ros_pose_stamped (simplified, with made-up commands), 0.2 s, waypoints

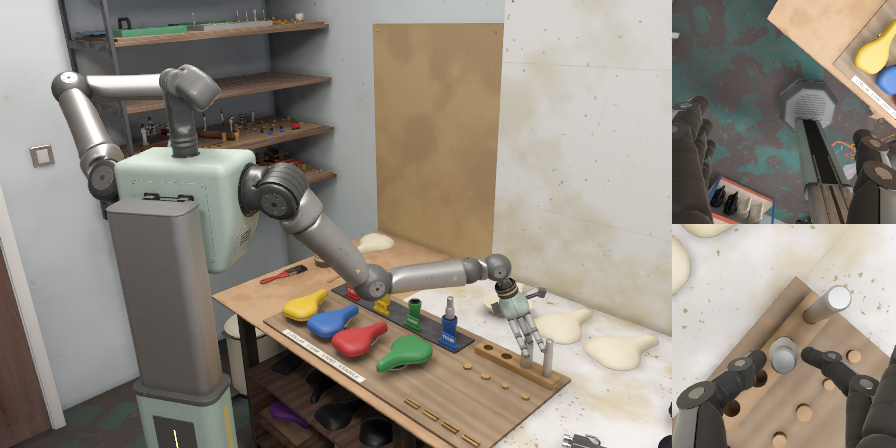R 364 -828 135, 6 -40 -91, -98 -22 3, 32, tips 0 -26 145, 23 101 131, 0 24 146, -23 102 129. L 451 261 537, 0 0 -100, 0 -100 0, 126, tips 0 76 145, 23 -74 147, 0 -74 147, -23 -74 147. Base. Camera -1139 -769 1059, 88 29 -36, 29 -95 -5
right_pose: {position: {x: 0.3641, y: -0.8283, z: 0.1354}, orientation: {x: 0.766, y: -0.609, z: 0.153, w: 0.140}}
right_gripper: {position: 0.0315}
right_thumb: {thumb_x: 0.0000, thumb_y: -0.0256, thumb_z: 0.1447}
right_index: {index_x: 0.0230, index_y: 0.1011, index_z: 0.1306}
right_middle: {middle_x: 0.0000, middle_y: 0.0236, middle_z: 0.1462}
right_ring: {ring_x: -0.0230, ring_y: 0.1022, ring_z: 0.1292}
left_pose: {position: {x: 0.4509, y: 0.2613, z: 0.5374}, orientation: {x: -1.000, y: 0.000, z: 0.001, w: 0.001}}
left_gripper: {position: 0.1261}
left_thumb: {thumb_x: 0.0000, thumb_y: 0.0757, thumb_z: 0.1449}
left_index: {index_x: 0.0230, index_y: -0.0741, index_z: 0.1465}
left_middle: {middle_x: 0.0000, middle_y: -0.0741, middle_z: 0.1465}
left_ring: {ring_x: -0.0230, ring_y: -0.0741, ring_z: 0.1465}
base: {forward: 0.0000, left: 0.0000, turn_left: 0.000}

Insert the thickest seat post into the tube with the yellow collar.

right_pose: {position: {x: 0.3640, y: -0.8284, z: 0.1364}, orientation: {x: 0.763, y: -0.610, z: 0.160, w: 0.139}}
right_gripper: {position: 0.0236}
right_thumb: {thumb_x: 0.0000, thumb_y: -0.0222, thumb_z: 0.1447}
right_index: {index_x: 0.0230, index_y: 0.1029, index_z: 0.1289}
right_middle: {middle_x: 0.0000, middle_y: 0.0201, middle_z: 0.1462}
right_ring: {ring_x: -0.0230, ring_y: 0.1027, ring_z: 0.1287}
base: {forward: -0.0002, left: 0.0001, turn_left: 0.000}
